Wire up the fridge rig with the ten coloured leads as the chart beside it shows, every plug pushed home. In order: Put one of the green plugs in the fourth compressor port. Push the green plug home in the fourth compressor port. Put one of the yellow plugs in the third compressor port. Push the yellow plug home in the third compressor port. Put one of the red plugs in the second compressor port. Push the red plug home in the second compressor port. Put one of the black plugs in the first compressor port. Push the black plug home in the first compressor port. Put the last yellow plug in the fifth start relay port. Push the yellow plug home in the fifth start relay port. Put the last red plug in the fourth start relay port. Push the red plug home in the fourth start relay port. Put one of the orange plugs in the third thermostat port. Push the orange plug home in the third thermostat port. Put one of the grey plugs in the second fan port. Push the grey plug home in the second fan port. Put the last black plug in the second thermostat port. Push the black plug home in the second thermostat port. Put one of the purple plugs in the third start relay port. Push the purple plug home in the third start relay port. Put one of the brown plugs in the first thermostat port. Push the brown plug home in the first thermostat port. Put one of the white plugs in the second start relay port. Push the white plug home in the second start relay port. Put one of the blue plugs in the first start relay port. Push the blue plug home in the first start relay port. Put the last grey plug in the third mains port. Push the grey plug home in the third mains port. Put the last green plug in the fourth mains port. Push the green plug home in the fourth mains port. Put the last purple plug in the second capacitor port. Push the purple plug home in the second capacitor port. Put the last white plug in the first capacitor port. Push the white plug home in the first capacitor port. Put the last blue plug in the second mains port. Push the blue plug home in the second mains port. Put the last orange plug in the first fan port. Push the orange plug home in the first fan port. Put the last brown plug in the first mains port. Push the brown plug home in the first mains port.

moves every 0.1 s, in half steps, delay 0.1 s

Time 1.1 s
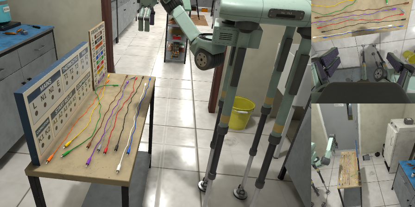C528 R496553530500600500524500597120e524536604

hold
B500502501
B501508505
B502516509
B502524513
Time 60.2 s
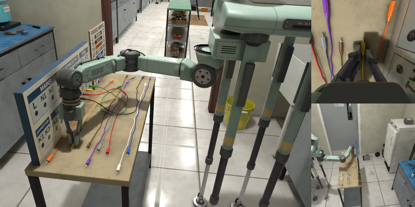C528 R428646451500599486400500502011e475593537

hold
hold
hold
hold
R508484498
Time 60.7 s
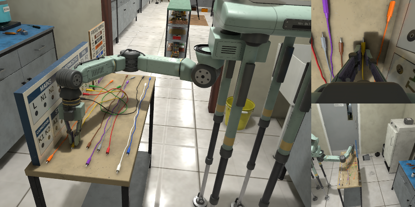C528 R428646451500599486400500502010e475593537

R518466500500502500500
R528446504500514500500e505464513
R531436512500528500500
R531436530500542500500
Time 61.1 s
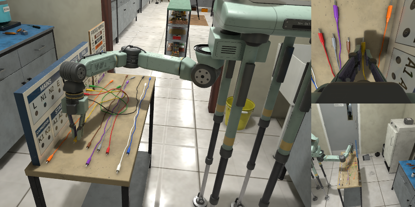C528 R432637452498599486400499509010e476589539

R527446547500552500500
R519456561498560498500e528472555
R514466573498564498500e536470564
R511476577500562500500
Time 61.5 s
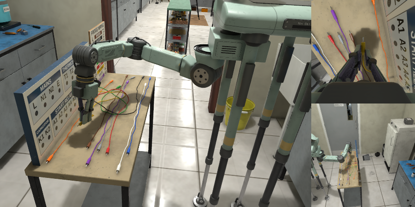C528 R438626463492599487412499548010e481582549

R509482580500562500500
R510490582500564500500
R511498579500562500500
R510500582500564500500e546488553
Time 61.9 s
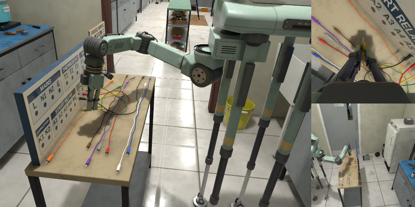C528 R440623480486599491445499583010e490579562

R505504579498562500500e545486546
R492522567500562500500e534494535
R478540550500558500500e514508515
R461544529500548500500e496512499
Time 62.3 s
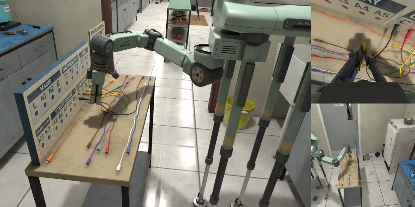C528 R440626496483599498488500599010e500577572

R452536513500534500500e482512485
R454520504500520502500e479506480
R464506502e487502486
R474500502e492500492
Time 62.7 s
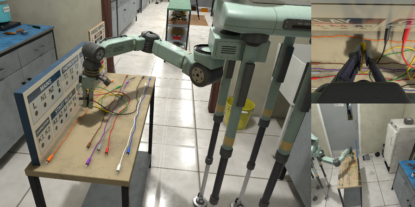C528 R431632499483599502510500599010e497579570

R482500502500498500500
R486500501
R490500500
R490498500
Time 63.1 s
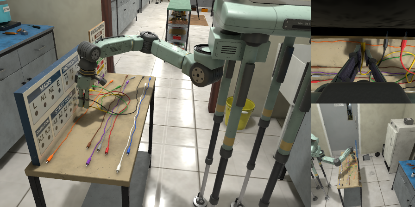C528 R427632500483599502509500600010e495579568

R490498500
hold
R496500501
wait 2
R490500500
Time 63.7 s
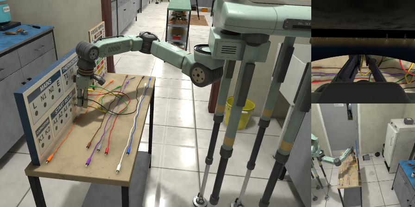C528 R426632500483599502509500600010e494580567

R482498502
R482498502499500504500
R482500502500500508500
R488500501501500506500
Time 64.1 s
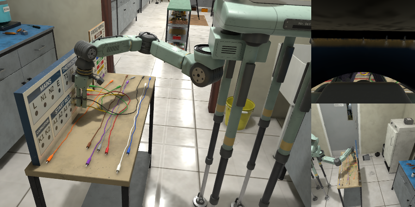C528 R425632500484599501509500600010e494580567

R494498501500500502510
R496498501500500502508
hold
R500500498
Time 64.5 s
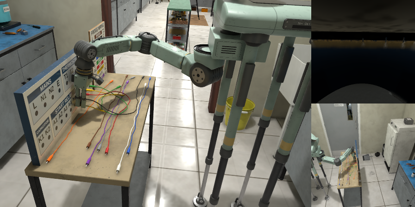C528 R424632500483599502510500600016e494580567

R504502499498500500500
R525508501499502496500
R543512501500502492500e511498512
R533508503
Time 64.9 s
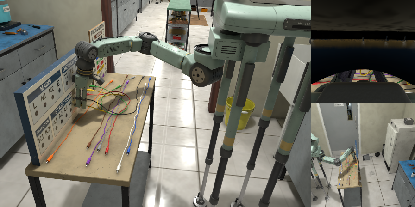C528 R426632500484599501510500600018e494580567

R510502508
R493500506
R484500503
R480502502499500504500
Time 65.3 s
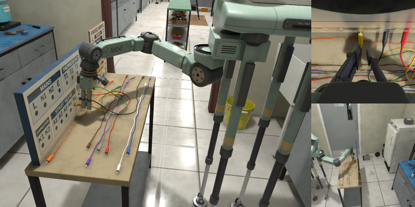C528 R430633501486599502510500599019e496580569

R477502505500500508500
R471502506500502510500
R469502507500504510500
hold
